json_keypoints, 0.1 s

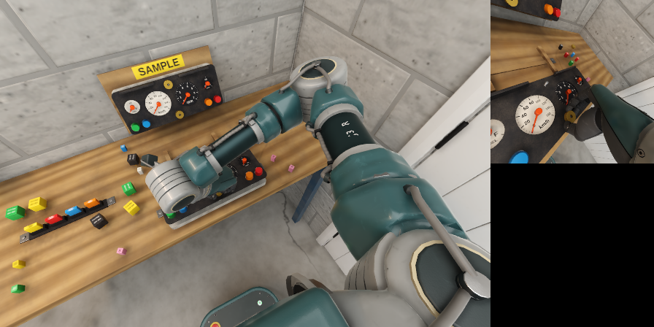R 399 -83 66, 0 0 -100, 48 -88 0, 17, tips 14 31 124, 23 62 126, 5 63 126, -10 43 56, -22 42 51. Base. Camera 118 -34 592, 52 -24 -82, -43 -90 0
{"arm": {"points": [399.5, -82.6, 186.2, 390.5, -66.8, 66.2, 408.4, -99.2, 66.3], "thumb": [13.5, 30.6, 124.0], "index": [23.4, 62.1, 125.7], "middle": [5.4, 62.9, 125.7], "ring": [-10.2, 42.6, 55.8], "little": [-22.1, 42.1, 50.5]}, "base": [0.0, 0.0, 0.000]}

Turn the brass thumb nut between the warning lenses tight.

{"arm": {"points": [400.4, -81.4, 185.6, 392.9, -72.7, 65.7, 404.8, -91.8, 65.6], "thumb": [13.5, 31.6, 123.9], "index": [23.4, 61.1, 125.7], "middle": [5.4, 61.9, 125.7], "ring": [-10.6, 42.0, 56.5], "little": [-21.7, 42.1, 50.4]}, "base": [0.0, 0.2, 0.000]}
